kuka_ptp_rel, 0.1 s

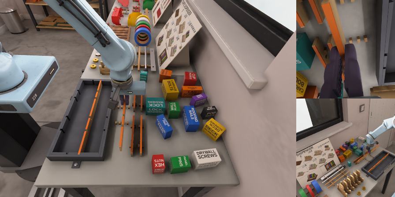R joints 23 42 14 101 -27 45 -104, 573 -126 86, 1 0 -100, -100 -1 -1, 5. Torso joints 518. Base. Camera 630 -509 510, 5 69 -73, 100 -2 6

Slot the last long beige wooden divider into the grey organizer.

PTP_REL {A1 -0.15, A2 -1.64, A3 -0.23, A4 -0.10, A5 0.55, A6 1.84, A7 1.07}
GRIP(0.0)
